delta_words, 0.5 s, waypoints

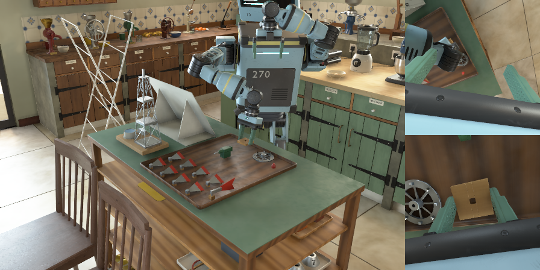R 199 759 1696, -19 96 -18, -67 0 74, 55. L 301 387 1822, 0 100 0, 100 0 -1, 110. Base. Camera 1692, 0 40 92, 100 1 0

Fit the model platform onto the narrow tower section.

R left 123 up 161 away 7 cw 1 close 10 L right 0 B500500500
